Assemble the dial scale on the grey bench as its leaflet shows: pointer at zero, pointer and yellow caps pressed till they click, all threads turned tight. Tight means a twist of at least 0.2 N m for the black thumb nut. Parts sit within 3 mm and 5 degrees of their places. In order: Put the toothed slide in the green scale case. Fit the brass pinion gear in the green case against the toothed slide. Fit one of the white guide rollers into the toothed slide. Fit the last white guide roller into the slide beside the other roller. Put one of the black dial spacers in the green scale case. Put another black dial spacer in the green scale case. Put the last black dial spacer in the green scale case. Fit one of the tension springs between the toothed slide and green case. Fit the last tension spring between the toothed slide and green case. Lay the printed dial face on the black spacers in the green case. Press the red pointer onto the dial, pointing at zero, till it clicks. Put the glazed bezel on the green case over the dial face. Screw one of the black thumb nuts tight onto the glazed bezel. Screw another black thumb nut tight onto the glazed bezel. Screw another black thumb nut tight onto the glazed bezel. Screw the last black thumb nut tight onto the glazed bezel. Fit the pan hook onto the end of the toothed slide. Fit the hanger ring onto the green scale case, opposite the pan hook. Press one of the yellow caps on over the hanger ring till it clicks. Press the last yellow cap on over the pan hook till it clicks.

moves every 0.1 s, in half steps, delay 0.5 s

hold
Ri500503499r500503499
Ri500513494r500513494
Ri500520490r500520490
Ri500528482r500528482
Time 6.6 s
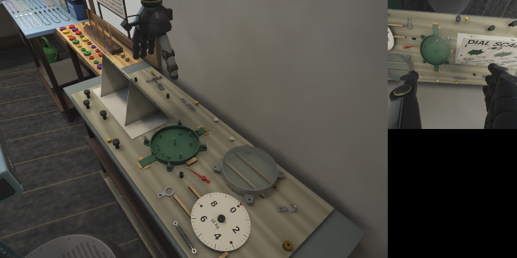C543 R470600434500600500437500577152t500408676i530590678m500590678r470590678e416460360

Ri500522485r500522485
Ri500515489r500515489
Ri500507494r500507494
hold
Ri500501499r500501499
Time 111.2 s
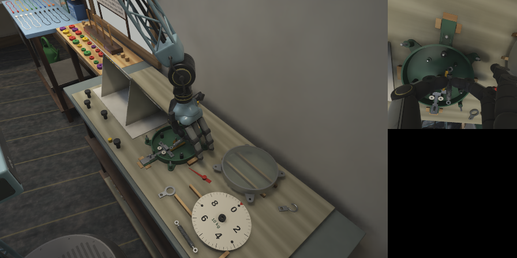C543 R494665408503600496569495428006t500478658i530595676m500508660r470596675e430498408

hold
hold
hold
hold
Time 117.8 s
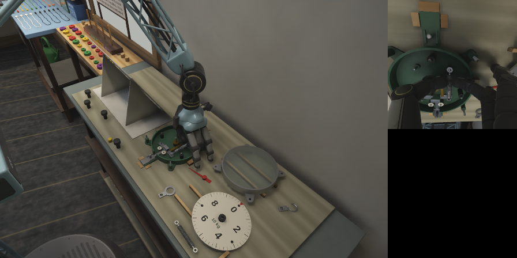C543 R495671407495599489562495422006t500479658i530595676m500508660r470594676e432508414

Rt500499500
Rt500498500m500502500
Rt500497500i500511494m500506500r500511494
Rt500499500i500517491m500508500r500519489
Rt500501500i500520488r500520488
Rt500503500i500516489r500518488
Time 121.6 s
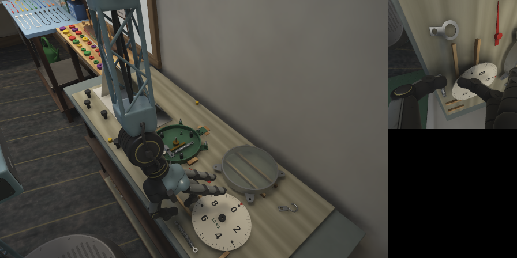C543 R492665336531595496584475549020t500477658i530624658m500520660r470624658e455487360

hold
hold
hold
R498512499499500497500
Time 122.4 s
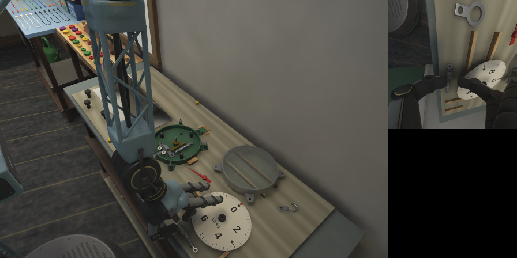C543 R492668329531595501576474560020t500477658i530624658m500520660r470624658e460489350

hold
hold
R500502500t500503500m500498499
Rt500506500m500494499
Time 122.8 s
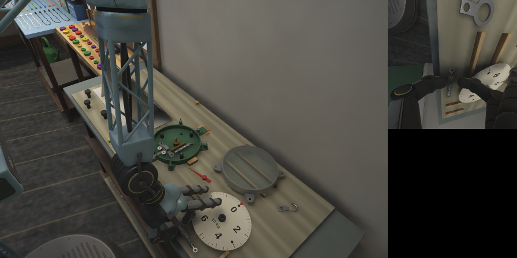C543 R492674328534594500574473561020t500477658i530624657m500520660r470624658e464496357

Rm500495500
Rm500495500
Rt500503500m500495500
Rt500503500m500495500
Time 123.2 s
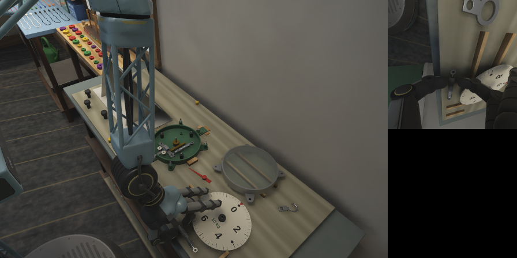C543 R492674328534594500574473561019t500478658i530624657m500520660r470624658e465497357

Rt500498500m500495500
Rt500501498i500499501m500496497r500500499
Rt500504497i500495504m500491494r500496503
Rt500508495i500493506m500488492r500493506
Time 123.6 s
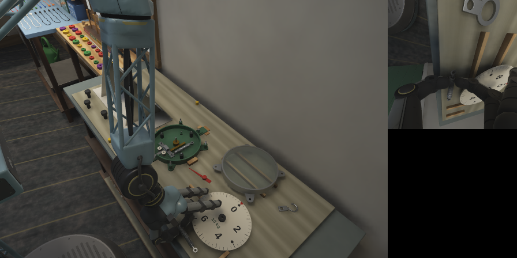C543 R492674328534594500574473561008t500483658i530624657m500514660r470624658e465497357

Ri500493506r500492506
Rt500509495i500492506r500494504
Ri500492506m500487493r500495504
Ri500492506r500499501
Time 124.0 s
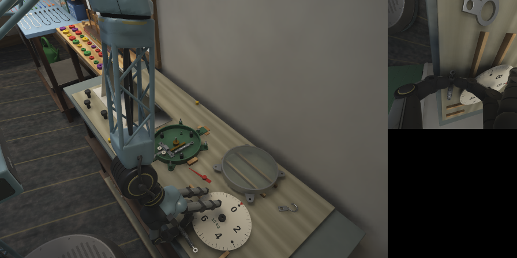C543 R492674328534594500574473561007t500482658i530623659m500513660r470620661e465497357

Ri500492505r500501499
R500496500
R500482500i500497502
R499464502i500495503r500502499
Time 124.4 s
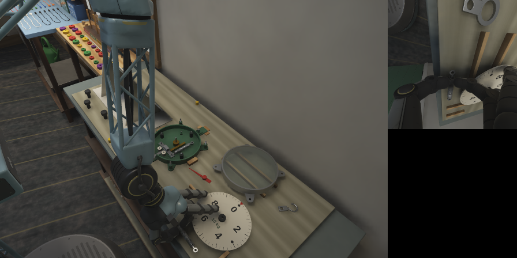C543 R492674328534594500574473561007t500482658i530613666m500513660r470607671e465497357

R498450510501496503500
R496448526499488508500i500497502
R493458553498476516500i500498501
R491468579497464523500
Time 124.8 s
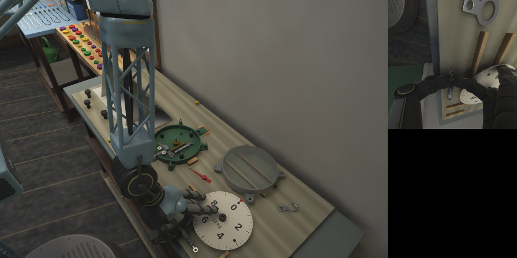C543 R492673328534594500574473561007t500482658i530606671m500513660r470604673e464496357

R493478579497462523500i500500499
R495482569497466518500i500499500
R495486563495470517500i500498501
R492486570496466516500i500495502
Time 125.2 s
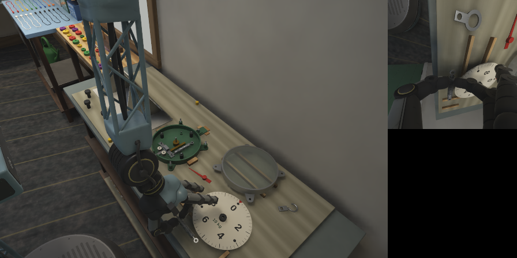C543 R491663334529596502570477568007t500482658i530603673m500513660r470606671e455484352

R487486588496454514500
R481488603498444510500
R477492612501438503500i500497501
R476498611507434494500
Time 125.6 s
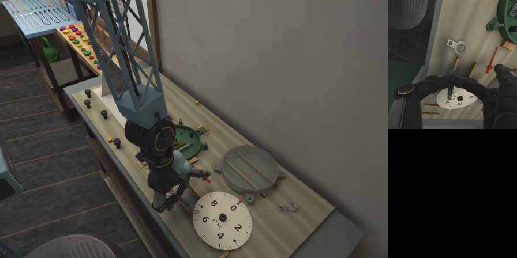C543 R489659349514599504553489584007t500483658i530601674m500513660r470607671e452478340

R473502608514432488500
R471506607521430487500
R470508604524430488500
R472508599525434493500
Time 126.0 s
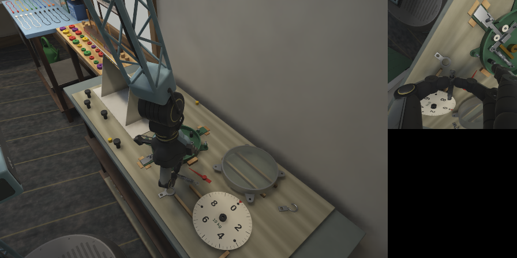C543 R485657369506600505519494598007t500483658i530596676m500513660r470607671e453479335

R476508590521444496500
R479510578517456496500
R477516571512470498500
R477526560506482500500
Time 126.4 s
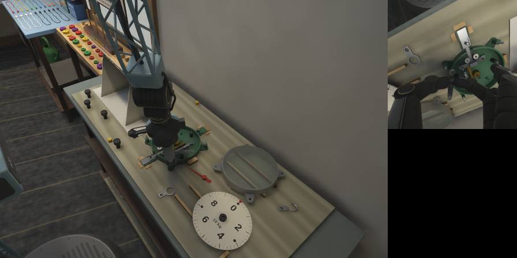C543 R480658392509597521468483593007t500483658i530595676m500513660r470607671e454481345

R489536532
R495538511
R499530502
R501520498
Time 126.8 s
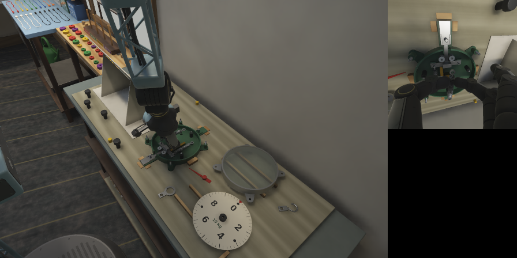C543 R474660409502594533439475575007t500483658i530595676m500513660r470607671e461488343

R502510496
hold
hold
hold
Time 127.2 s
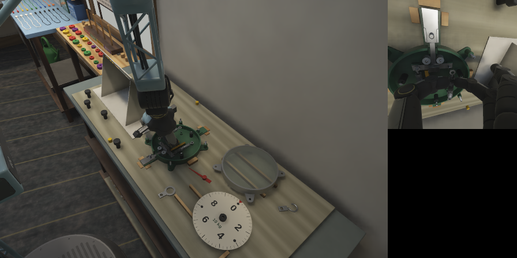C543 R472667414500594534437474573007t500483658i530595676m500513660r470607671e461492356

hold
hold
hold
R504504502499500502500
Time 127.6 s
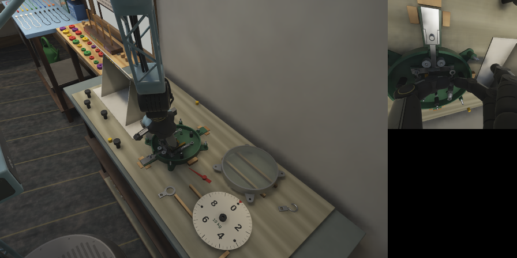C543 R473669414501594534437474573007t500483658i530595676m500513660r470607671e461493358

R507508505
R507506503499500502500
R502502501
R498502499
hold
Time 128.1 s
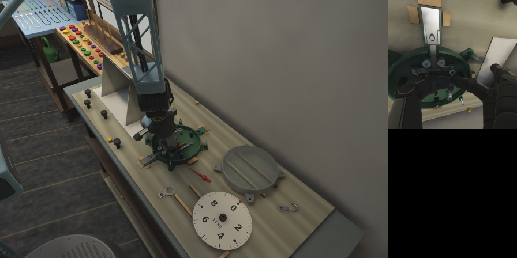C543 R473669414500594534437474573007t500483658i530595676m500513660r470607671e462493357

R500504500
hold
R500502500
R500502500
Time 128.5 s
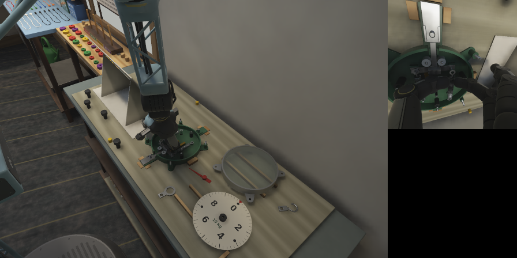C543 R474670414499594534437474573007t500483658i530595676m500513660r470607671e464495355

R500502500
R500502500
hold
hold
